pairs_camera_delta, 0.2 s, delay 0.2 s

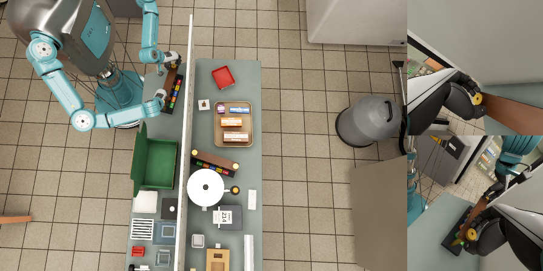R -214 -172 1451, 0 25 97, 27 -93 24, 34, tips 15 22 124, 24 71 126, 7 72 125. L -161 -371 1500, 0 25 97, -79 60 -15, 34, tips 15 -22 125, 24 -71 126, 7 -71 126. Base. Camera 1504, 0 -25 -97

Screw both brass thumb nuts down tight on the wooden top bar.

R: position x=+0 y=-1 z=+1 rotation rx=+0.3 ry=-6.3 rz=-24.9 grip=-1 thumb thumb_x=+0 thumb_y=+0 thumb_z=+0 index index_x=+0 index_y=+0 index_z=+0 middle middle_x=+0 middle_y=+0 middle_z=+0 | L: position x=+0 y=+0 z=+1 rotation rx=+0.0 ry=-6.7 rz=-25.7 grip=+1 thumb thumb_x=+0 thumb_y=+0 thumb_z=+0 index index_x=+0 index_y=+0 index_z=+0 middle middle_x=+0 middle_y=+0 middle_z=+0 | base forward=+0 left=+0 turn_left=+0.0
